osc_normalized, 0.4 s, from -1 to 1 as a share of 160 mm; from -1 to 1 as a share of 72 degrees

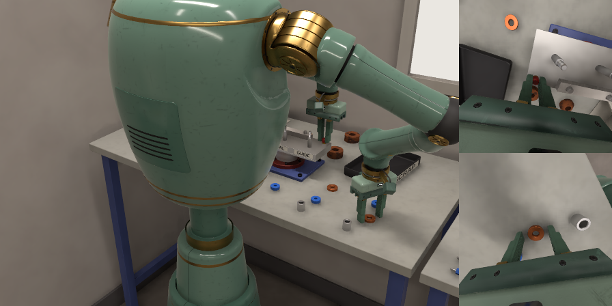R 297 -313 16, 0 0 -100, -87 49 0, 48. L 472 -77 113, 0 0 -100, 0 100 0, 13. Base. Camera -816 -722 798, 70 55 -46, 61 -79 -3

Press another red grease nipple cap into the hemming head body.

[0.000, 0.004, -0.012, 0.000, 0.000, 0.000, 0.85, 0.000, -0.001, 0.000, 0.007, 0.001, 0.000, 0.53, 0.000, 0.000, 0.000]
